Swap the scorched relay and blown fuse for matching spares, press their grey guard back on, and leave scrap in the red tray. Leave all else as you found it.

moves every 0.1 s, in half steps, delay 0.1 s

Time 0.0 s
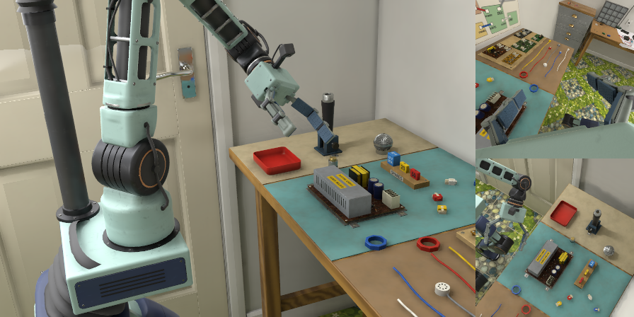C522 R532597516545552428439459432138e457509510

hold
B505498500
B516493500
B528489500
B531488500
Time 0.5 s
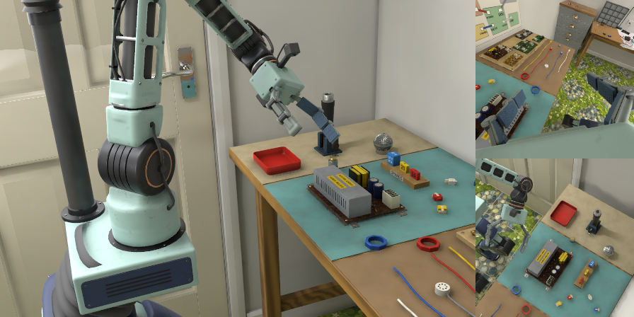C522 R541597515545552428439459432138e464509510

B525490500
hold
hold
hold
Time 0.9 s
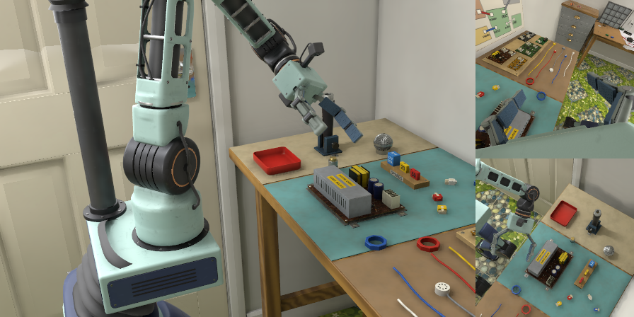C522 R545597515545552428439459432138e471509510

hold
hold
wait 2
R498504496502504500500
R491514491508514499500
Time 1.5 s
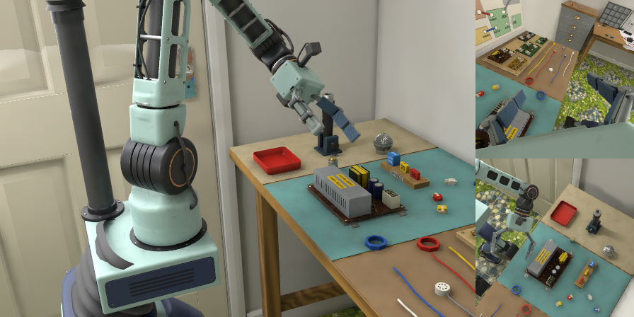C522 R545597515545553428439459432138e471509510

R482528484516528496500
R471538479521540493500
R461548477525554493500
R453556480529568492500e531506502
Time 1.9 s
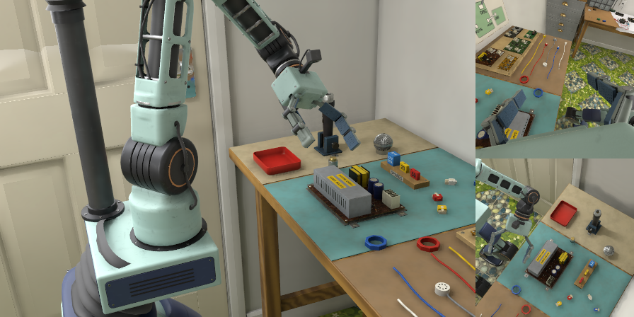C522 R540604511529561426422470445138e473509511

R446562487531580490500e538508499
R439562497531592486500e538508499
R437562514529604486500e542510497
R443556531525614487500e545512492
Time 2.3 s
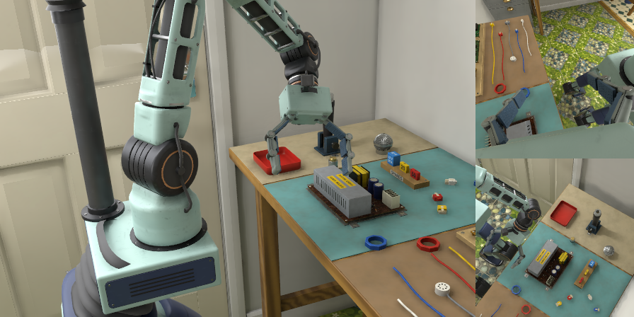C522 R528618509491576435401486498138e482511511

R452550550521624489500e551514488
R468538564515626494500e550514482
R490528578510632501500e551516475
R512518583507632507500e551516470
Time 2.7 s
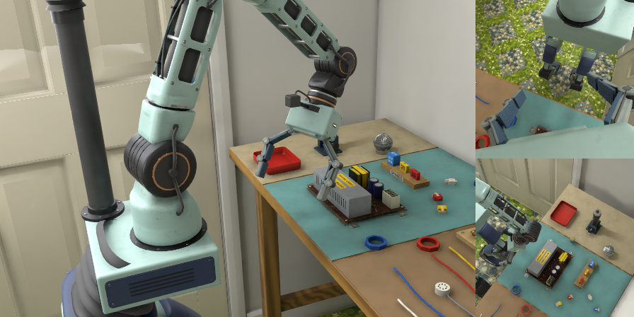C522 R519628521452584475438488578138e493514508

R536506582505630511500e546514462
R558494573504624518500e541514459
R576486563507618523500e537514457
R587482550507606525500e533514458
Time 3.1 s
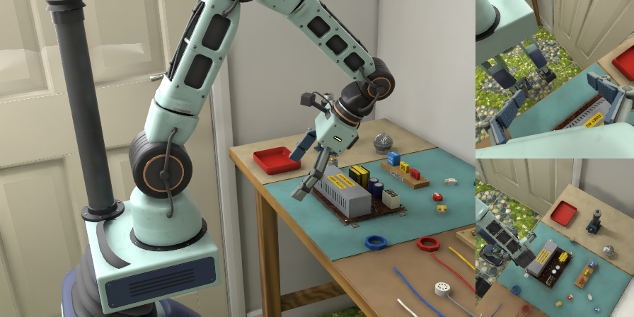C522 R528628538445578529529485595138e502518500

R593476535507596527500e527514458
R589474521509582527500e523512461
R582476510511568525500e518510466
R569480502511554521500e513508472
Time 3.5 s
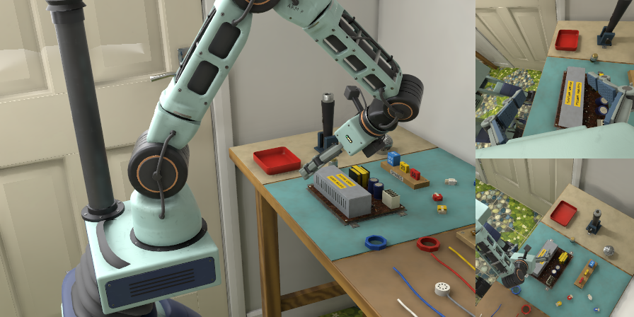C522 R547623544463566565584493554138e508520492

R552486498508538515500e507506479
R530492496505522507500
R512496499502510504500
hold
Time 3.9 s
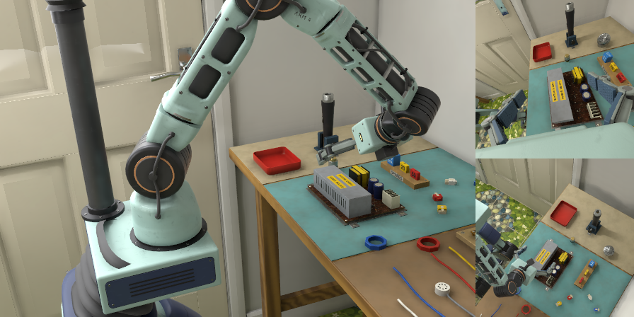C522 R557620544474559576595500532138e509522489

hold
R495514507500500498460
R491526511500500498460
R490530513500498500460
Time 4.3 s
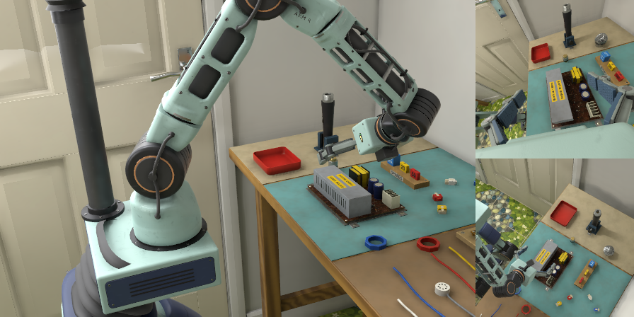C522 R556623545475559576595500531128e510522489

R489530511500498500460
R489532511500500500460
R491532511498500500469
R493534511
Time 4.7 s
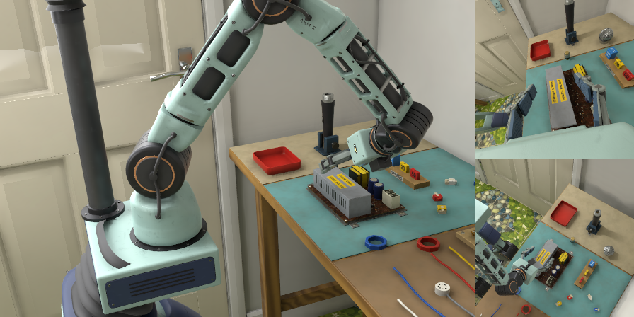C522 R554629547474559576595500532079e513524490

R493540509500500500500
R497546504
R500548500
R500540498
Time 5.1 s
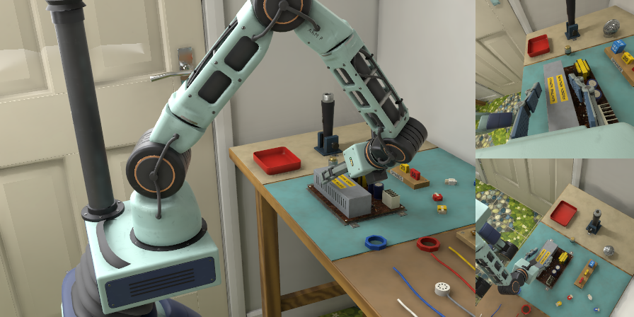C522 R553638549474559576595500532070e518529489

R500528498
R500514500
hold
R500500500
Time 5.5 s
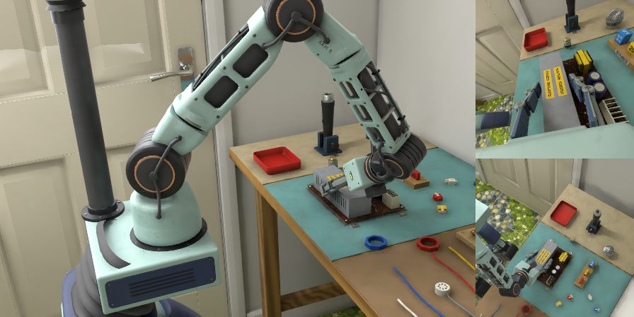C522 R553643549474559576595500532070e521531489

R500500500500500500460
R500500500500500500460
R500500500500500500460
R498500500500500500460
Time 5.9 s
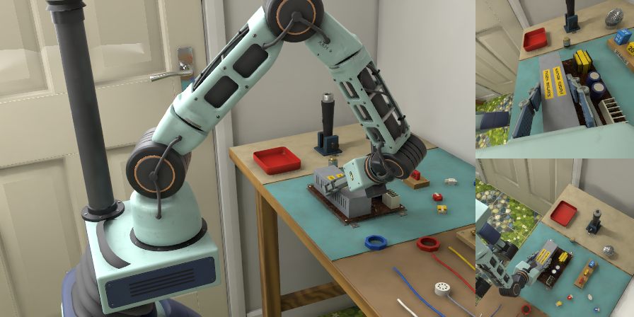C522 R554643549474559576595500532055e521531489

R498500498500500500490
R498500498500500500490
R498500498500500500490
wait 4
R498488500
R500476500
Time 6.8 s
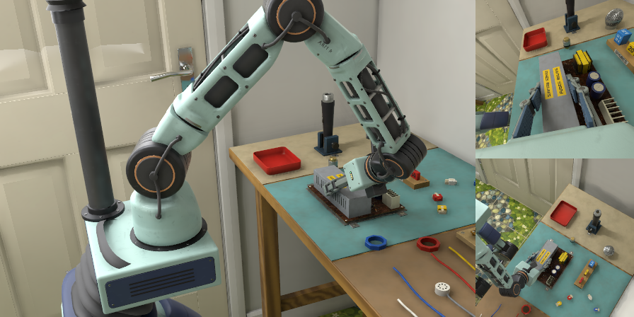C522 R554643549474559577595500532055e520531489

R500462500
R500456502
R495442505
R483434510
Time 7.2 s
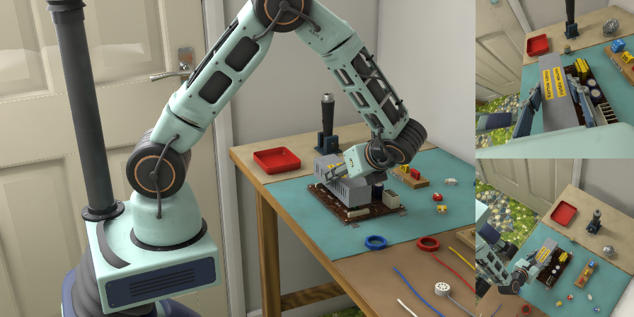C522 R553633549474559576595500532056e514525490

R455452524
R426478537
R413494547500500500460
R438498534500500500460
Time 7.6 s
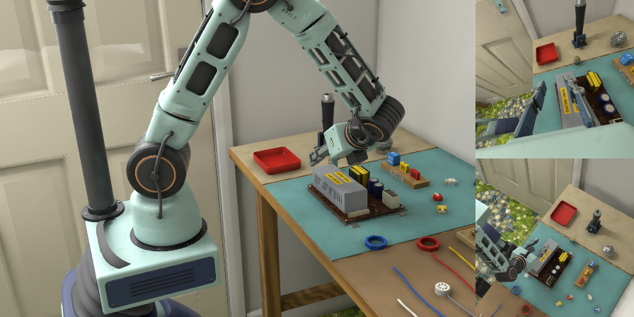C522 R540626557475560576595500532042e502517493

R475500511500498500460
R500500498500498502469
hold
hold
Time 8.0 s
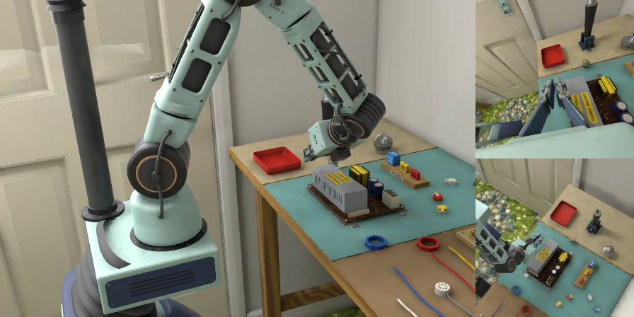C522 R537626558474560576595500532000e500516493

R515504492498502500540
R531506486496502499540
R538508481496502499540
R542508481496504499540
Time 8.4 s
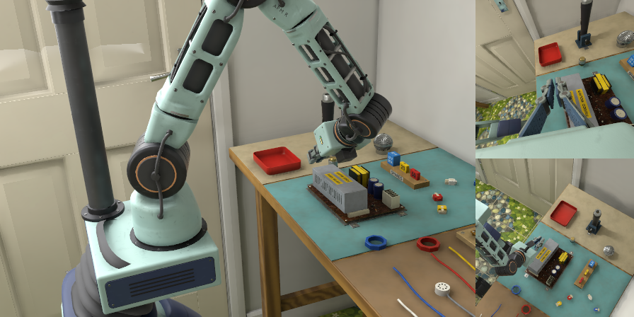C522 R542627556475561575595500531018e503518493

R544508480496504499540
R542510481496504499540
R534508484496504499529
R525506489
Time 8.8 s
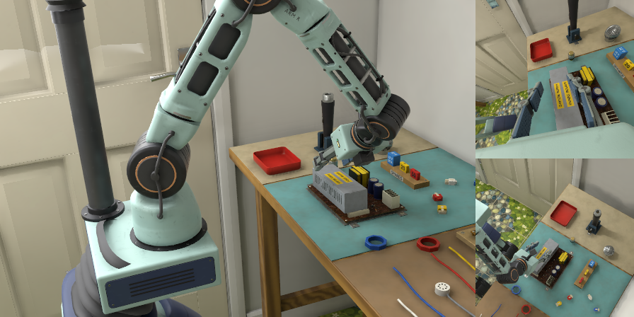C522 R550629551478564574596501528074e507520492

R513502494
hold
hold
hold
R500520500500500498497
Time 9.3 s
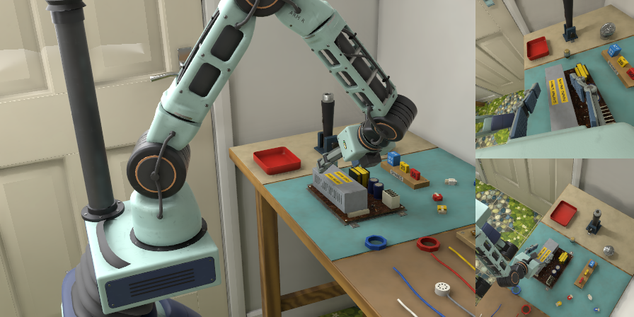C522 R552629551478564574596500528075e508521492

R500542500500500498495
R500548500
R502542498
R502534498
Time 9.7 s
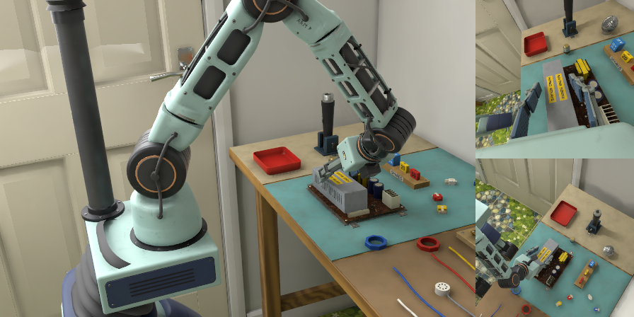C522 R552638550479564574596500528070e513525492

R500528500
R500516500498500500500
hold
hold
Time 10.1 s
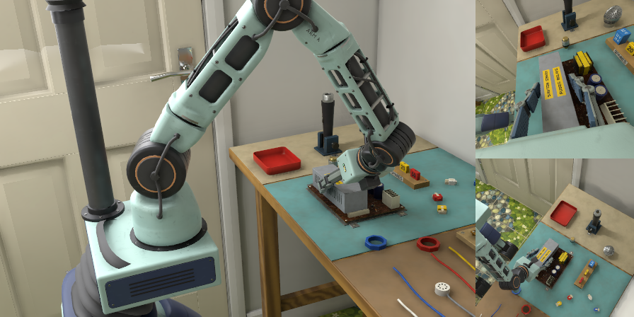C522 R553642550478564573596500528070e516527492

R498498500500500500460
R498500500500500500460
R500500500500500500460
R500500500500500500460
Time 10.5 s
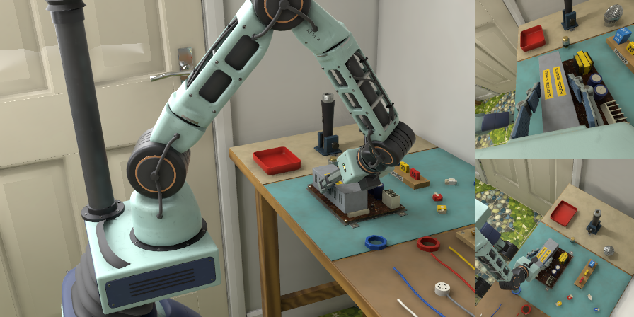C522 R552642550478565573596500528056e516527492

R500500500500500500490
R500500500500500500490
R500500500500500500490
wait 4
R500484500
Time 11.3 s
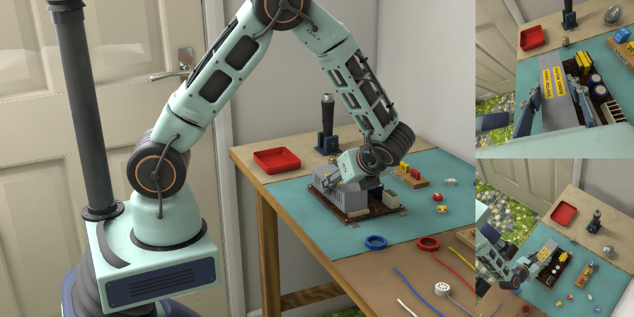C522 R552642550479565573596500528055e516527492

R502468500
R500452500504498501500
R500444502508494503500
R500448502510494503500
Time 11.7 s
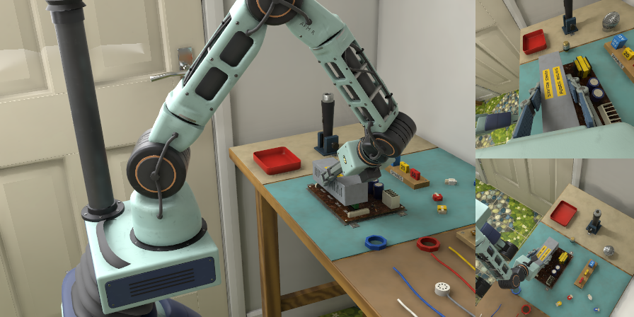C522 R552634550477563574596500529055e511523491

R500460500508496503500
R500476500504498501500
hold
hold
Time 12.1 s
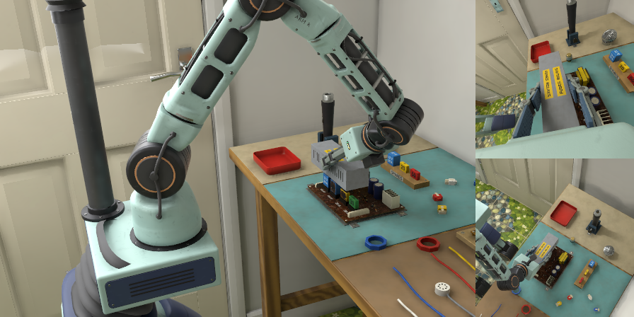C522 R552627551475560576595500532055e510522491

hold
R483500508
R460498519
R437498532
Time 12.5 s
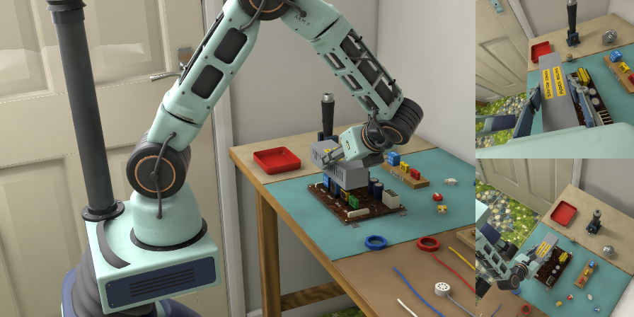C522 R550627552474559576595500532055e507521491

R422496538
R415498543
R418500540
R435516532
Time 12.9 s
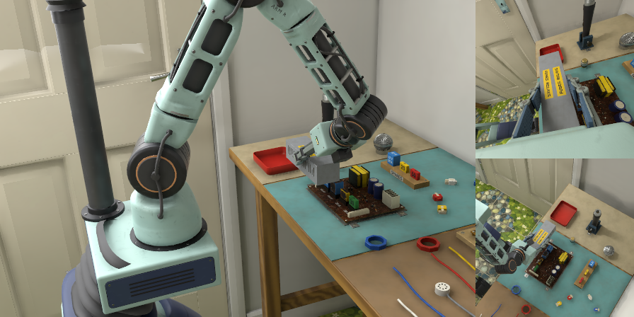C522 R533627561475560576595499532055e498515494

R456534520
R475554511
R490566503
R498556500
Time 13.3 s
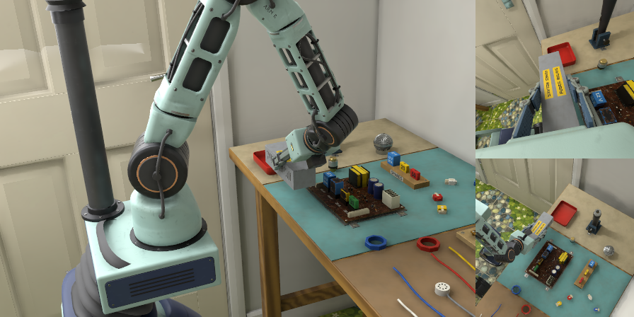C522 R525636565474559576595500532055e505519495

R500538498
R500518498
hold
hold
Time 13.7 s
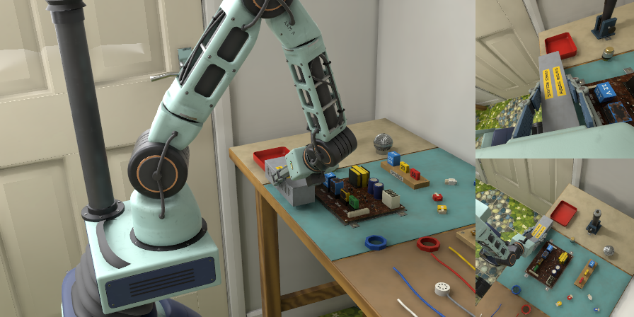C522 R525643565475559576595500532055e509522495

R500506500
R500512500
R500514500
R500512500500500500517
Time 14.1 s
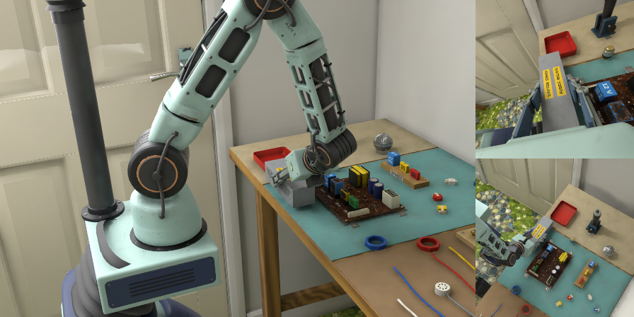C522 R525644565474559576595500532055e511523496

hold
R500502500
hold
hold
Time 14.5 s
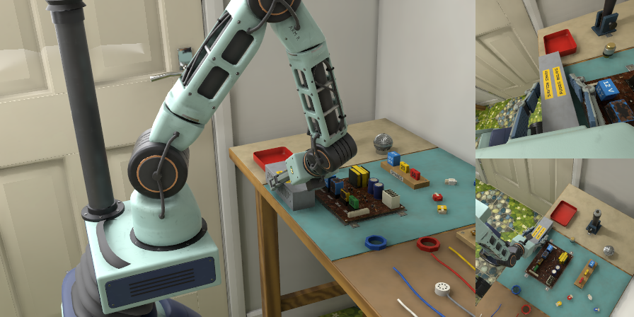C522 R525646565475559576595500532072e512524496

hold
R500476500
R502452500
R509438495500500500497
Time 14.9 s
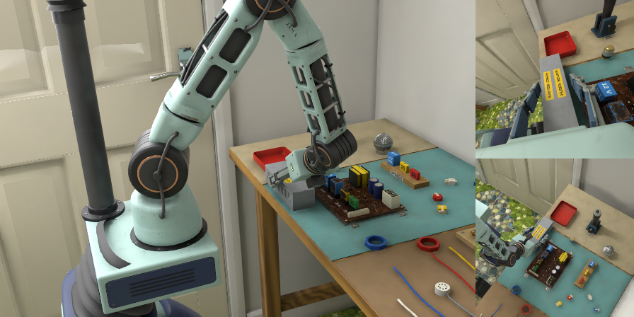C522 R525640565475559576595500532072e507520495

R525438491500500500484
R552454481
R575478471500498502479
R586496465
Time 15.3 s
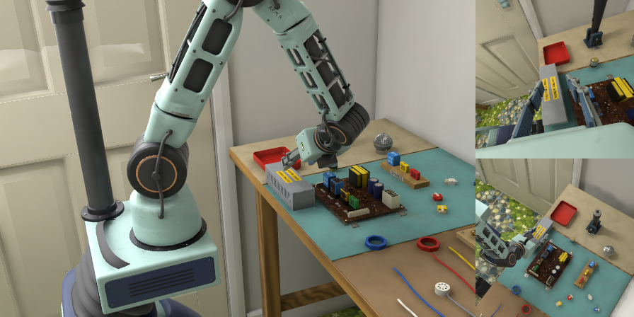C522 R535631560474560576595500532050e503518494

R586502465502500500486
R569508473
R552516479
R527528491
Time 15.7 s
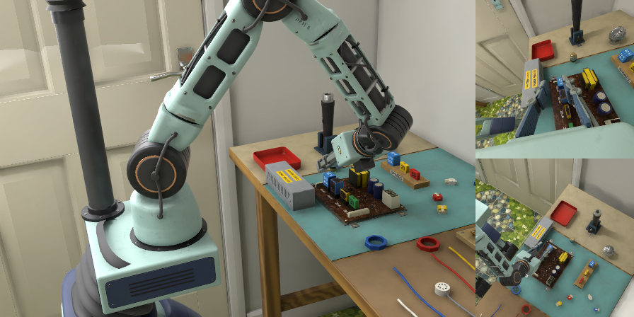C522 R550632554474559576595500533036e513524492

R511538495
R502536500
R500526500
R500514500
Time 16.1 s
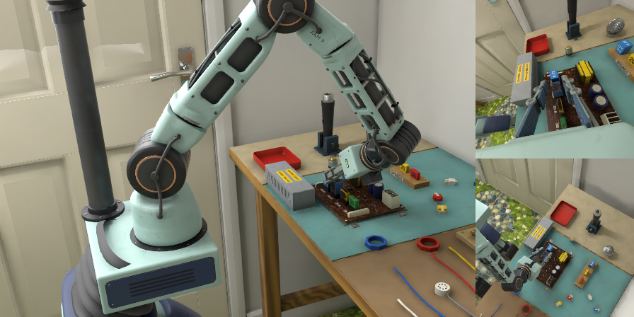C522 R552639553474559576595500532036e518528491

R500506500
hold
R498500500500500500464
hold
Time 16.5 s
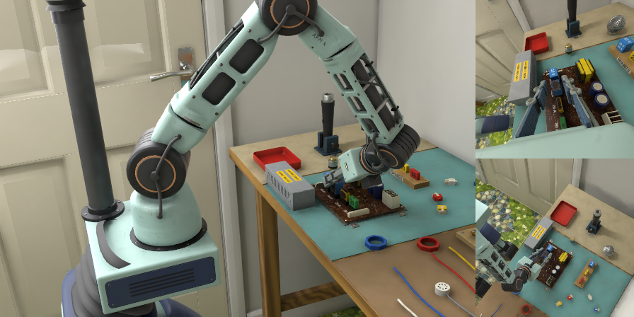C522 R552640553474559576595500532032e518529491

hold
hold
hold
hold
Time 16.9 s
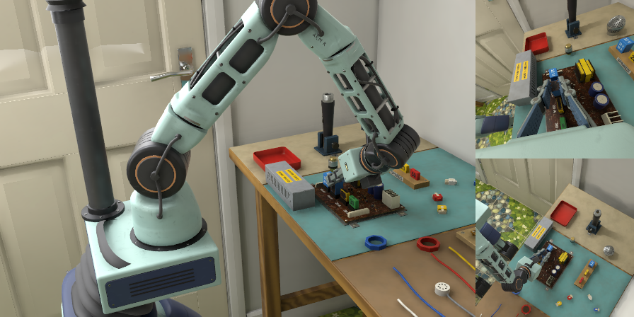C522 R552640553474559576595500532020e518529491

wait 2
R500490500
R500478500
R500466500500500500500
R500456500
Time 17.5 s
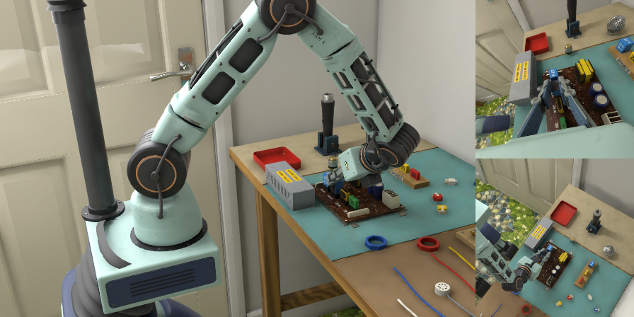C522 R552636553474560576595500532020e516526492

R497448504
R492438513
R477450539
R463474563
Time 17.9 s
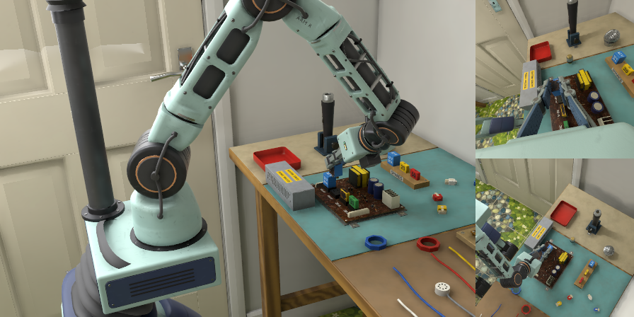C522 R550626556475560576595500532020e507520493

R454490580
R448496585502500502500
R448500587
R450500587
